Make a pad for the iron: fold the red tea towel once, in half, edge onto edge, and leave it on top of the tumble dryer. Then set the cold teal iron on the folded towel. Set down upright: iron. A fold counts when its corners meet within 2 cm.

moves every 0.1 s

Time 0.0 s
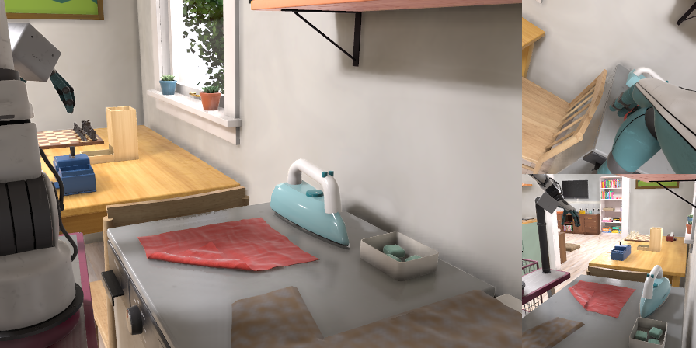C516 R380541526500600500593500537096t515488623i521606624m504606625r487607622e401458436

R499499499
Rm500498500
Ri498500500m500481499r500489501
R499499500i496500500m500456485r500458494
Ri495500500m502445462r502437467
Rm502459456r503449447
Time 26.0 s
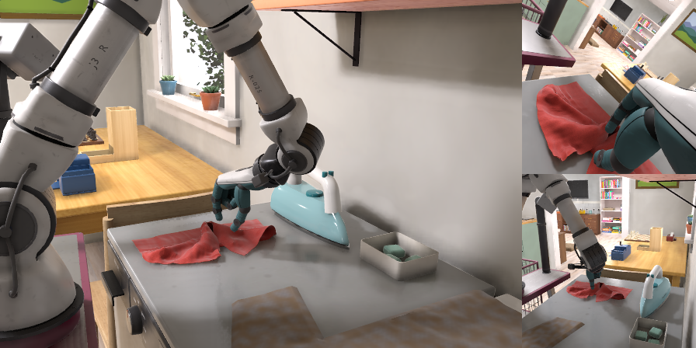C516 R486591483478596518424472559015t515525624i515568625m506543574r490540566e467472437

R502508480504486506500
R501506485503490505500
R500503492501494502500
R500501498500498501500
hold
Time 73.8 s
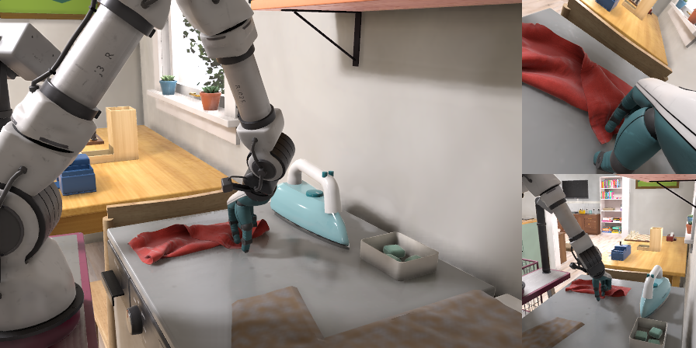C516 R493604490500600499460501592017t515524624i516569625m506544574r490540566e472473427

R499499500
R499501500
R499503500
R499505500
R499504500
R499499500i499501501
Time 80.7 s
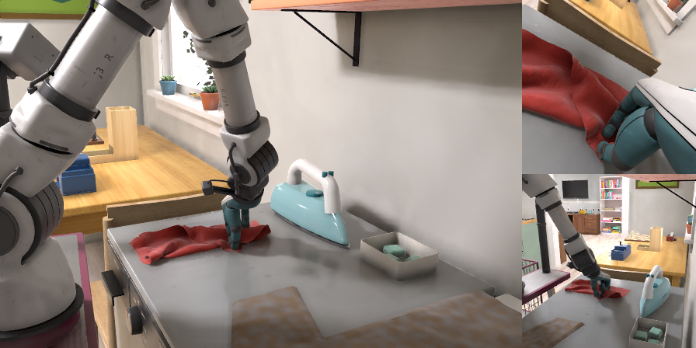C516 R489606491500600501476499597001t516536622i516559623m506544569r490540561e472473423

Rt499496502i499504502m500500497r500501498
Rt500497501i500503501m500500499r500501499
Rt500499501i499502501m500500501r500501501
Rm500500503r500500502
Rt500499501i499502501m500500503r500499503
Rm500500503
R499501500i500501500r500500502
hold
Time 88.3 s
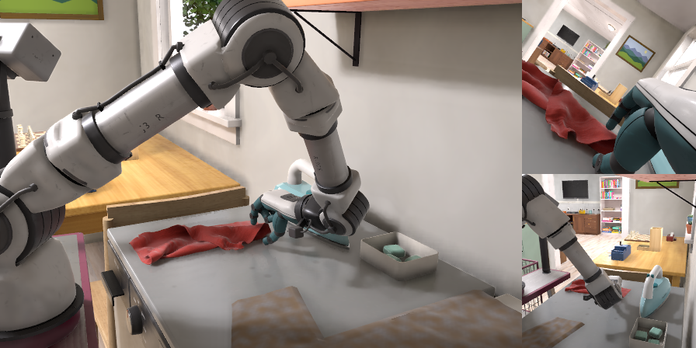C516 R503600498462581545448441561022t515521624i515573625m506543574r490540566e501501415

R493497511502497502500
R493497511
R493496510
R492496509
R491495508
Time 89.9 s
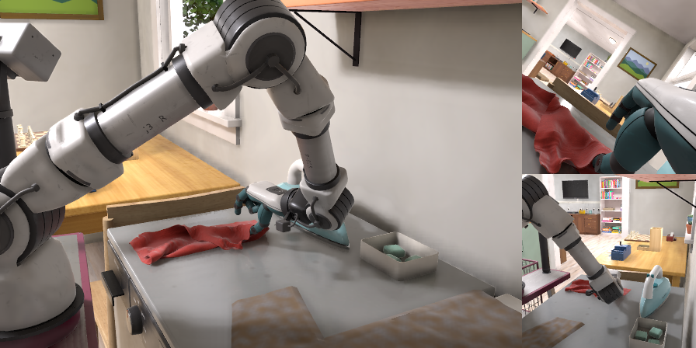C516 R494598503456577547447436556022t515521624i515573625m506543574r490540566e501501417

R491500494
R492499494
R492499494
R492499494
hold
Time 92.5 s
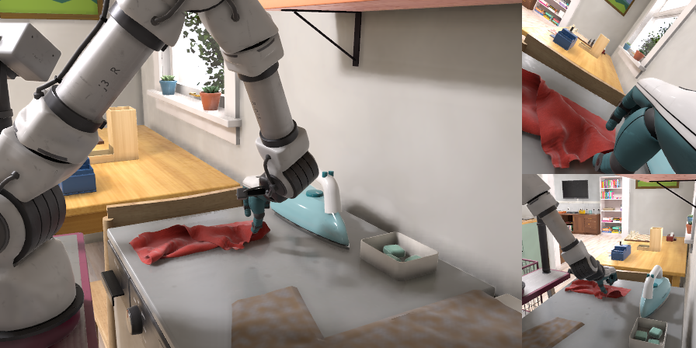C516 R498594495490594533472465590020t515522624i515572625m506543574r490540566e478477413

R490500498491516498500
R489500498491517498500m500500501r500500501
R490501498490517498500m500500501r500500501
R490501498490516499500m500501500r500500499
R491501498490516500500m500500499r500500499
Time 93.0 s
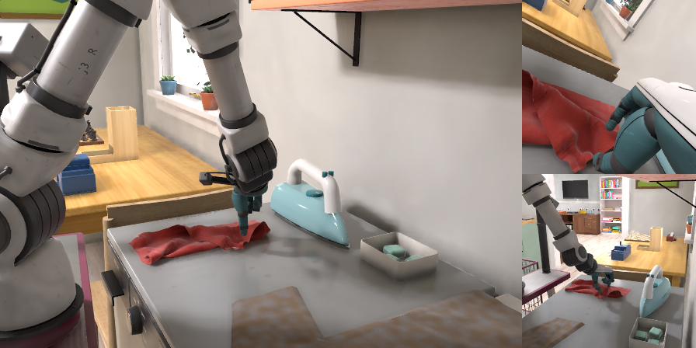C516 R493595493500598518500482598020t515522624i516571625m506543573r490540565e466469416

R491501498490517500500
R491501499491516501500
R492501498491515501500
R494500499493512501500
R495500499495509501500
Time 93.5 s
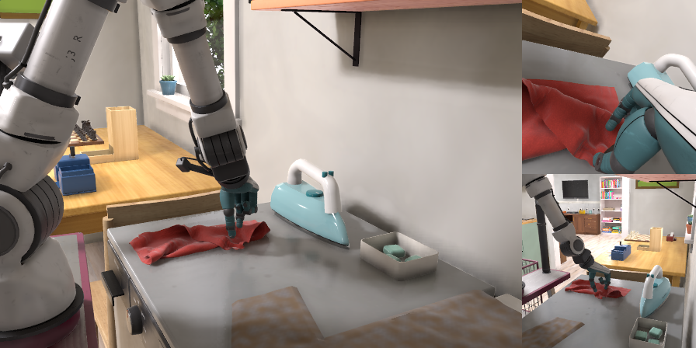C516 R490597492501600502527498596020t515522624i516571625m506543572r490540565e456464423

R496500499497505501500
R498499500
hold
hold
R499500501503498499500
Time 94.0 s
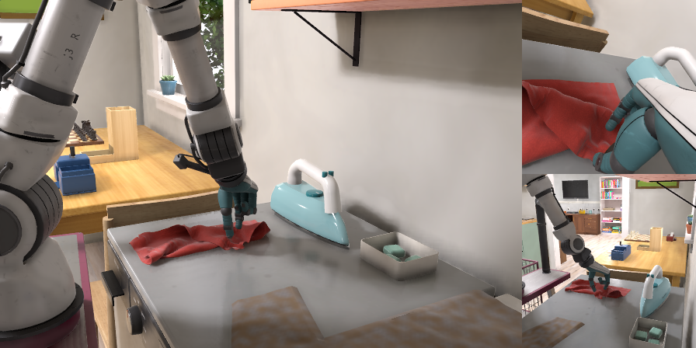C516 R489597491500600500531500595020t515522624i516571625m506543572r490540565e454464424

R499502502505496498500
R500503502507496498500
R500502502507495498500
R501502502507495498500
R501502503508495498500
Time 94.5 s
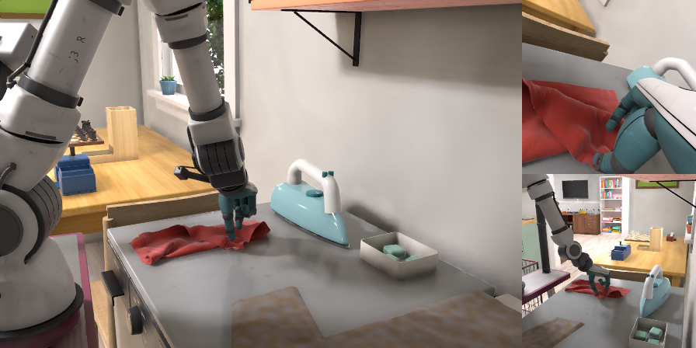C516 R490598493503599511524489597020t515522624i516571625m506543572r490540565e458466425

R500503503508495498500
R500504502507496498500
R500509501505497499500
R500512501503498499500e513509515
R499510501e506506519
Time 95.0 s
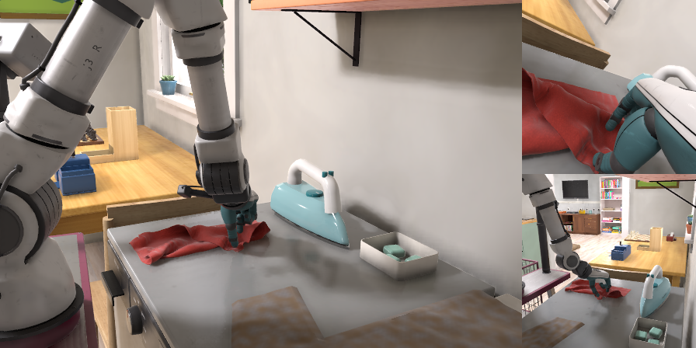C516 R491603494504598521517478596020t515522624i516571625m506543572r490540565e466470427

R498504501e501503513
R499501497500500500500e501502504
R498500495500498500500
R498500492
R498500490500498500500m500500502r500500502
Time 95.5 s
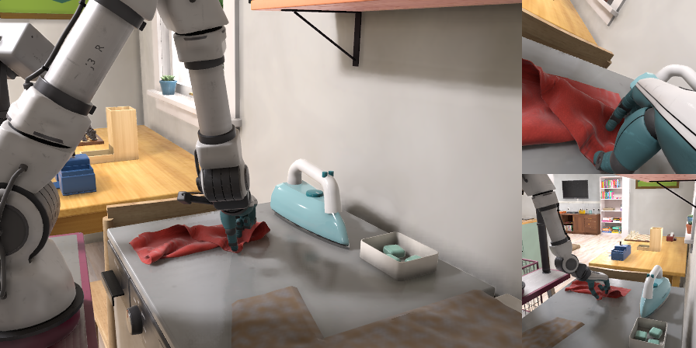C516 R490604492504598522515478596018t516524624i516571625m506543572r490540565e466470430

R498500489498497501500t499497501
R498500489496497501500r500500501
R499501491492498501500t499496501
R498502494489498501500t500495501
R498502497489498501500
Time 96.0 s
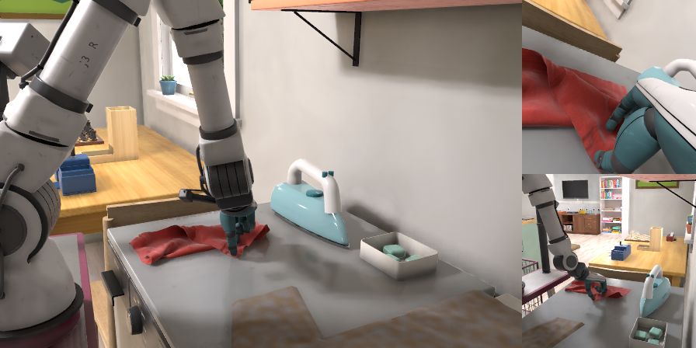C516 R490605487502599512511488599017t515525624i516571625m506543574r490540566e464469428

R499502499490499501500t500494501
R500501500492500500500t500494501
R500501500495500500500t500493501
R499501500497500500500
hold
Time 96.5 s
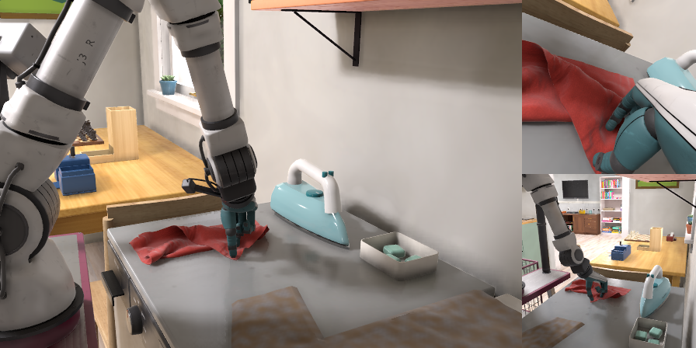C516 R490605486501600500510500599020t515522624i516571625m506543574r490540566e462468429

hold
Rt500496501
hold
R500500500500500500500
R500501500499500500500t500497500
hold
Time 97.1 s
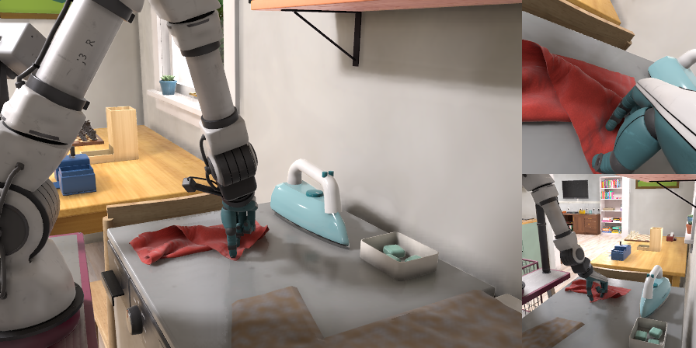C516 R490605486500600499510501599021t515521625i516571625m506543574r490540566e462468429

R499501500499500500500t499498500
Ri499500500
Rt499500500
Rt500501500
hold
R499501500501500500500t500502500
Ri500500501
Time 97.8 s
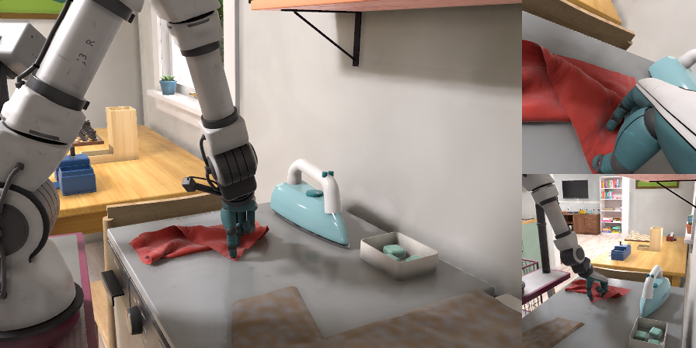C516 R490605487500600499510501599022t514520625i515571625m506543574r490540566e462468429

Rt501503500
Rt501503500
Rt501503500i500501500
Rt501507500i500494500
Rt500506500
R500501501t500506500
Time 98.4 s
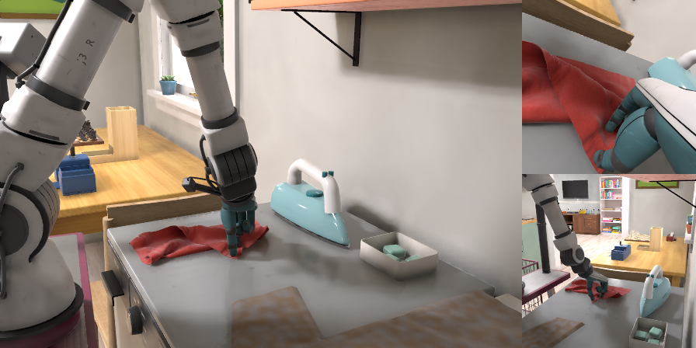C516 R490605487500600499510501599015t515526625i515569626m506543574r490540566e462468429

R500502501t500506499i501492499
R500502501i501492499
R499502501t500505500i501492500
R499502501
R499502501t500503500i501492499
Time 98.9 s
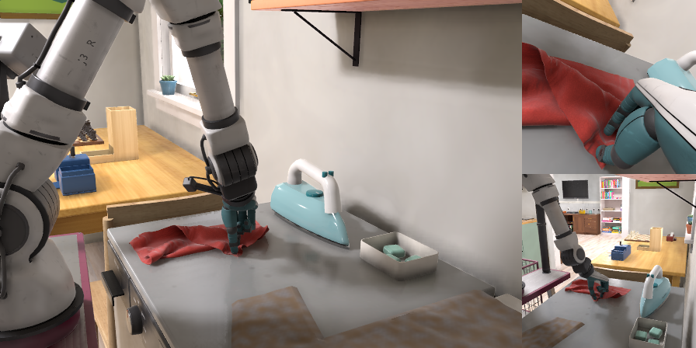C516 R490605488500600500510500599006t515532625i515564627m506543574r490540566e462468430

R499502501t500505500i501490499
Ri501490499
Rt500504500i501490499
Rt500505500i502489498
Rt500505500i502490498
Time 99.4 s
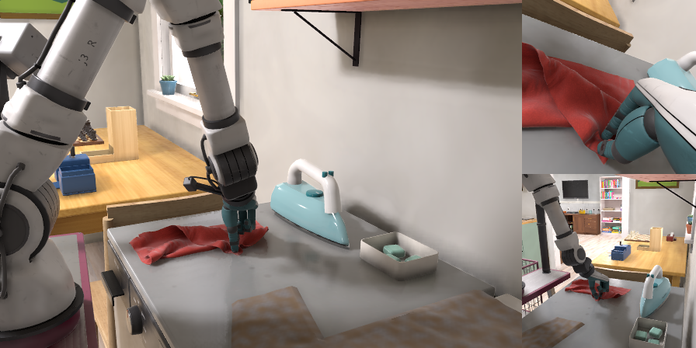C516 R490605488500600500510500599000t515537625i516556627m506543574r490540566e462468430

R499502499t500505500i501491498
Rt500502499i500495498
Rt500507498i501490497m500500499r500500499
Rt501512496i502485495m500500497r500500497
hold
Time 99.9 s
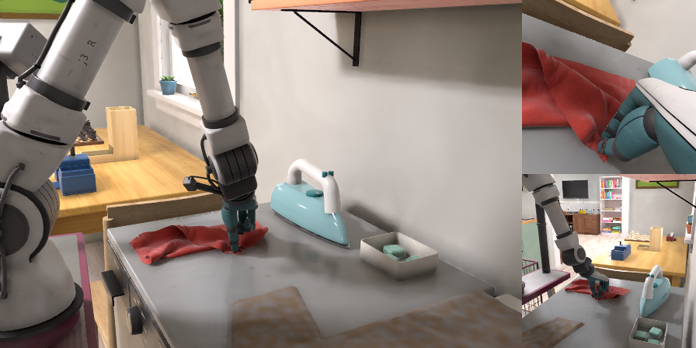C516 R490605488500600499510501599000t515539625i516553626m506543572r490540564e462468430

R499501499505501499500t501509497i502489496
R499500499511502499500t500500499i500500499m500500501r500500501
R499499499514504498500t500491500i499511500m500500502r500500502
R499499499514507498500t500489500i498518501m500500503r500500503
R500500500510509498500t500488499i498517499e504504509
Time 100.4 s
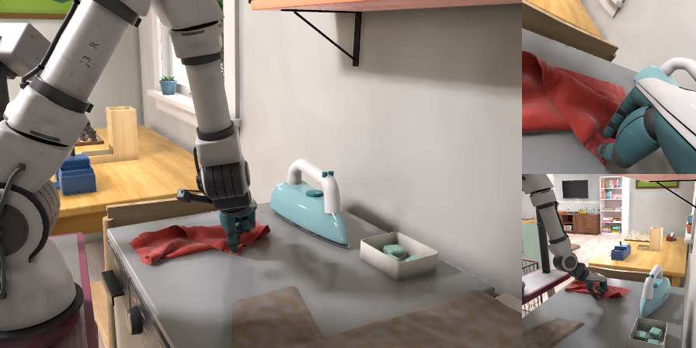C516 R490605488503598518517482597005t514533624i515564626m506543574r490540566e464469429

R501500501505510499500t501488500i500507499r500500501e496501517
R501500502500511500500t501489500i500501499e488498520
R501500502496512501500t501490501i500499500e483496519
R501500503493513502500t500491501e480495519
R502501503491514503500t500492502e479495519
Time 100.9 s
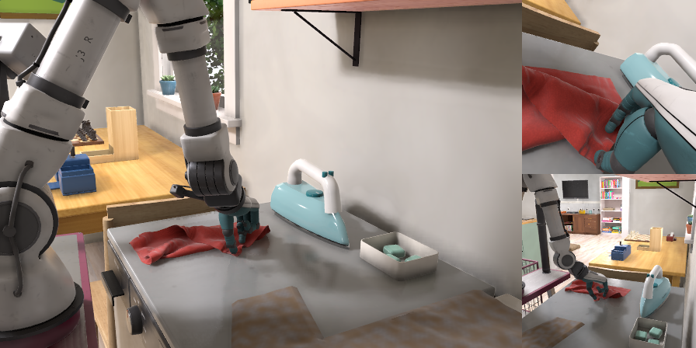C516 R491605489505599512537487592016t515524623i515568626m506543575r490540566e458468438

R502501503491512503500e481496517
R501502502491509503500t500496502e485498514
R500502501493505503500t500498501i500498500m500500499r500500499e491499511
R499502500495502502500t500501500m500500498e495501508
R500502500497501501500i500497500e499501506
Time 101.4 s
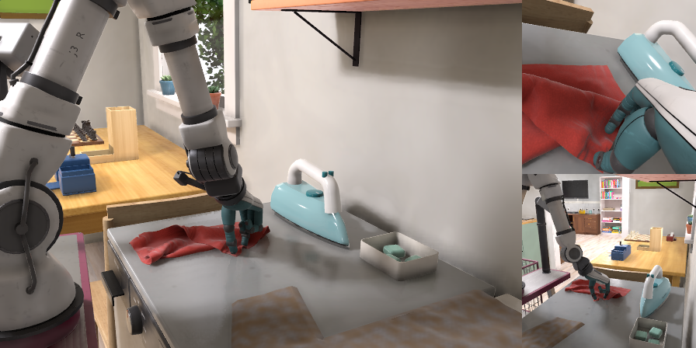C516 R492605490501600500547500588016t515524624i515567626m506543573r490540565e451466443

Rt500501500r500500499e501502504
hold
Ri500498500
Rt500501500
R498502499500500500500
Rt500502500
R498502499501500500500e500502506
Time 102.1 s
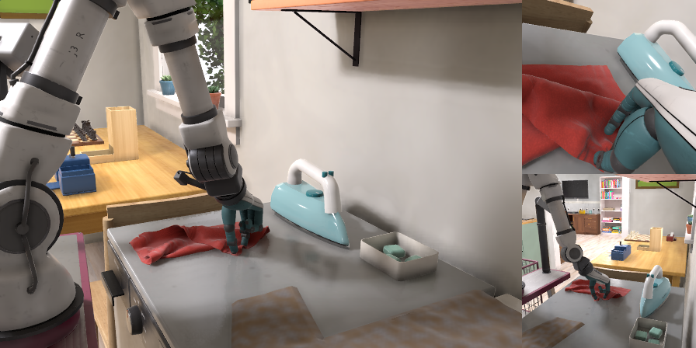C516 R492605490501600500547500588014t515525624i515564626m506543573r490540565e451466444

hold
Ri500498500
hold
hold
Rt501506499i501494498
R500502501t501511498i501490497m500500497r500500497
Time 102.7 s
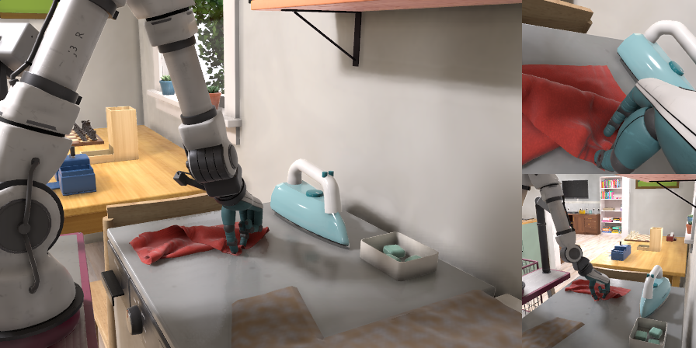C516 R492605490501600501547499588011t515526624i516562625m506543573r490540565e450466445

R500502502t501511498i501491497e500503509
R501502503m500500497r500500497e498503511
R500501504t500504499i500497499m500500497r500500497
R500500503501500499500i500498500m500500497
R500501502t500502500m500500497r500501497
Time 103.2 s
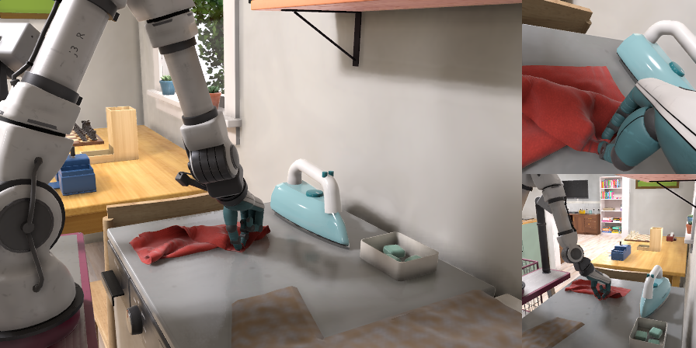C516 R493606491501600501547498588000t515536622i517553623m507544567r490540560e449467447

R500501502t500503500i500498500m500500497r500501497
R500501502i500497500m500500497
Rt500504499r500501498
R499501501t501505499i501496499m500501498
Ri501495498r500501499
Rr500501499
R498498501500499500500
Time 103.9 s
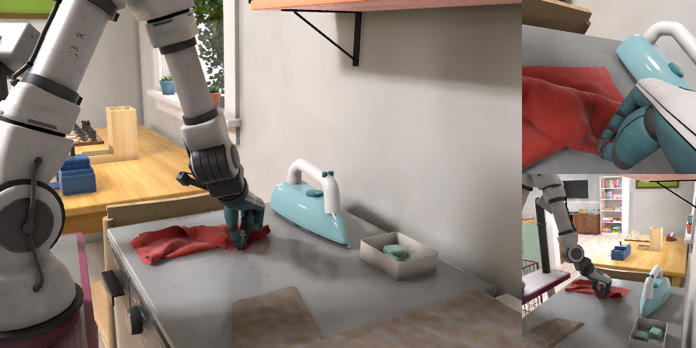C516 R493606491501600501547498588000t515536623i517552624m507545563r490543556e449467448

R499492503499498501500
R499487504498497501500
R500485504498496501500t500506499
R500488505498495501500
R501489505498495500500
